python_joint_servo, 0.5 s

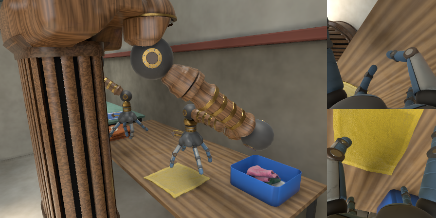R joints 36 54 -104 114 51 -94 109, 486 -12 103, 0 0 -100, 89 -46 0, 195, tips 0 -109 179, 145 0 158, 0 109 179, -145 0 158. L joints 87 97 -130 121 74 -52 -61, 418 525 139, 0 0 -100, 14 99 0, 45, tips 0 32 179, 146 0 157, 0 -32 179, -144 0 159. Torso joints 458. Base. Camera -314 -770 649, 62 76 -22, 77 -64 -4
right.servo_j([0.631, 0.936, -1.812, 1.997, 0.897, -1.638, 1.901])
right.gripper.move(0.195)
right.move_thumb(0.000, -0.109, 0.179)
right.move_index(0.145, 0.000, 0.158)
right.move_middle(0.000, 0.109, 0.179)
right.move_ring(-0.145, 0.000, 0.158)
left.servo_j([1.511, 1.692, -2.270, 2.106, 1.289, -0.915, -1.065])
left.gripper.move(0.045)
left.move_thumb(0.000, 0.032, 0.179)
left.move_index(0.146, 0.000, 0.157)
left.move_middle(0.000, -0.032, 0.179)
left.move_ring(-0.144, 0.000, 0.159)
torso.move(0.458)
base.move(0.000, 0.000, 0.000)

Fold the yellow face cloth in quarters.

right.servo_j([0.640, 0.938, -1.813, 1.991, 0.899, -1.632, 1.887])
right.gripper.move(0.186)
right.move_thumb(0.000, -0.106, 0.178)
right.move_index(0.147, 0.000, 0.158)
right.move_middle(0.000, 0.106, 0.179)
right.move_ring(-0.145, 0.000, 0.157)
left.servo_j([1.493, 1.673, -2.256, 2.124, 1.260, -0.946, -0.942])
left.gripper.move(0.053)
left.move_thumb(0.000, 0.036, 0.179)
left.move_index(0.145, 0.000, 0.157)
left.move_middle(0.000, -0.036, 0.179)
left.move_ring(-0.146, 0.000, 0.157)
